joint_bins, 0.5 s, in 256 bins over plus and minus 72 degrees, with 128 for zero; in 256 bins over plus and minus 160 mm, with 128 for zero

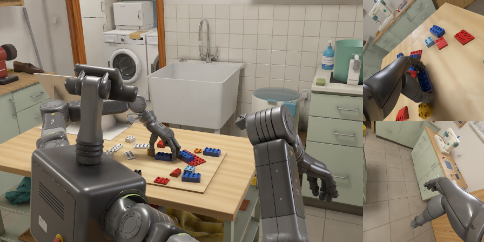R joints 146 89 -78 122 95 -111 42, 330 -406 232, 0 0 -100, 98 -20 0, 96, tips 15 -12 123, 21 106 124, 4 106 125, -13 107 122, -28 104 102. L joints 114 70 -100 100 115 -60 -35, 502 291 26, 0 0 -100, -50 87 0, 74, tips 15 -2 124, 24 -91 125, 6 -91 125, -10 -40 66, -21 -39 60. Torso joints 167. Base. Camera -296 -776 687, 60 71 -36, 76 -65 -3

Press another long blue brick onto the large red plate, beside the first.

128 128 128 128 128 128 128 255 128 128 128 128 128 128 128 128 128 128 128 128 128 128 128 127 128 128 128 128 129 127 195 128 128 128 128 128 128 128 128 128 128 128 128 128 128 128 128 128 128 128
